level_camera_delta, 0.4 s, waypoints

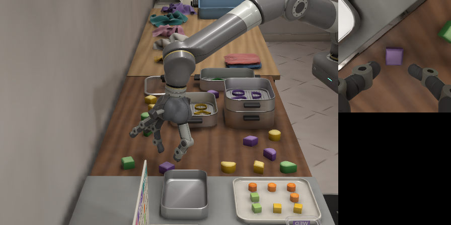R -16 714 1417, -12 99 -2, -73 -8 68, 43, tips 0 -35 176, 30 125 157, 0 32 178, -30 125 157. Base. Camera 788, -1 39 92, 100 2 0

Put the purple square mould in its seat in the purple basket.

R496507495499500501500t500500500i500501500m500500500r500499500
